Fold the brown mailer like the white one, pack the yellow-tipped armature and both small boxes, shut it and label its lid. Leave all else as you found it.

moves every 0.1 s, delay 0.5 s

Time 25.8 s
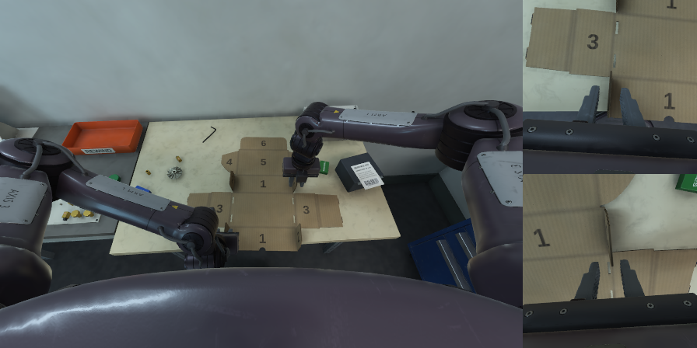C558 R531667343500600497600500499028e583564305 L471667298501585553600500499028e406574297 E500558

hold
R500502500500500500472 L503501500500500500472
R499504500 L505503500
R499503500 L503503500
R500501499 L501502499
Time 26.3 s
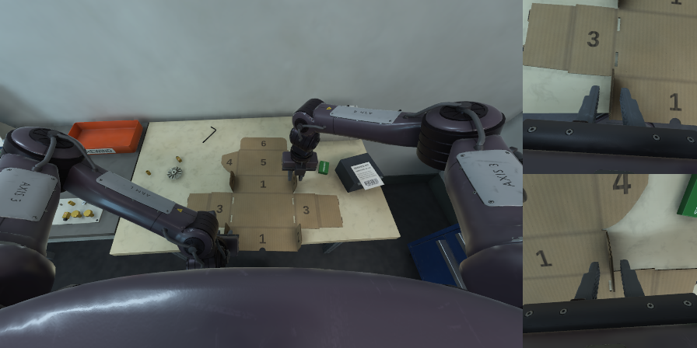C558 R531670349500600497600500499028e578565306 L471670298501585553600500499028e410572299 E500558

R500500499
R500500499501500500500 L501500499499500500500
R501499498504500499500 L500499501495500500500
R501498496508500499500 L500498503489500500500
R502497495513500499500 L500497506483500500500
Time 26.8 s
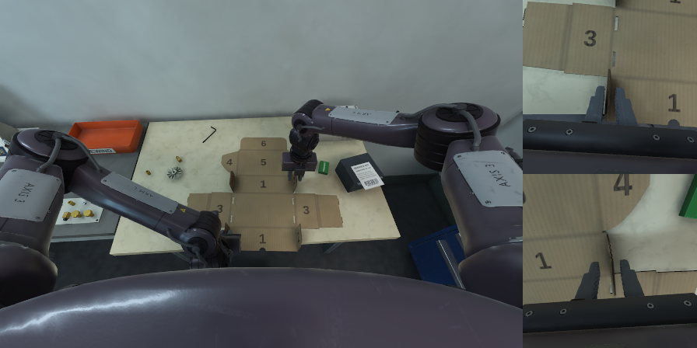C558 R530672349500600496600500499021e577566306 L472671298500585553600500499007e411574299 E500558

R502496494516500500500 L500496508479500501500
R502496493517500500500 L500496510476500501500
R501496492518500500500 L500497511475499501500
R500497491519499499500 L500498512475499500500
R500497490519499499500 L500499512475499500500
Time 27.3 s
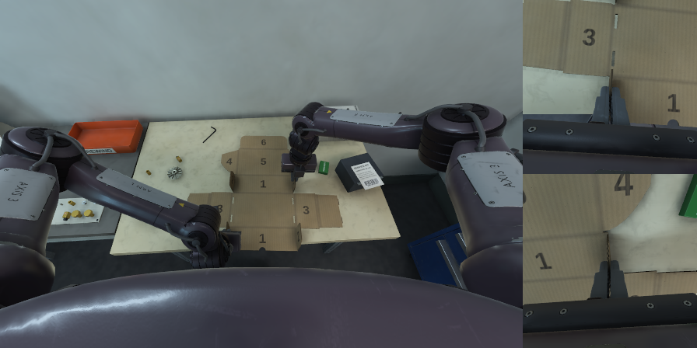C558 R530671349500600502600500499002e580566306 L472671299501589546600500499002e409572299 E500558

R500498490518499500500 L499500512475499500500
R500499490518499500500 L500501512475499501500
R500500490517499500500e503501498 L500503511478499501500e533500515
R500500491514499500524e498498502 L500504509481499501524e537498514
R501501493510499499500 L498504508486499501500e533499511
